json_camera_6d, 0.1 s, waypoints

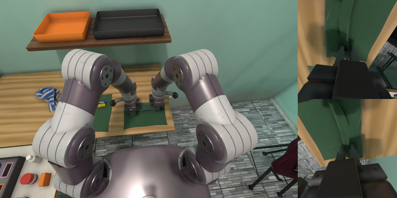R 47 45 774, -1 54 84, -9 -84 54, 19. L -95 74 757, -1 56 83, 10 83 -56, 20. Base. Head -6 56. Camera 1462, 0 -56 -83
{"right": {"position": [0.047, 0.045, 0.774], "rotation": [-0.996, 0.073, -0.055, -0.092, -0.839, 0.536], "gripper": 0.019}, "left": {"position": [-0.095, 0.074, 0.757], "rotation": [0.995, -0.079, 0.062, 0.100, 0.826, -0.555], "gripper": 0.020}, "base": [0.000, 0.000, 0.000], "head": [-0.099, 0.980]}

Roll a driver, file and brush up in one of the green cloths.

{"right": {"position": [0.048, 0.061, 0.776], "rotation": [-0.996, 0.073, -0.054, -0.091, -0.832, 0.548], "gripper": 0.020}, "left": {"position": [-0.094, 0.085, 0.760], "rotation": [0.995, -0.082, 0.057, 0.100, 0.821, -0.562], "gripper": 0.020}, "base": [0.000, 0.000, 0.000], "head": [-0.082, 0.975]}
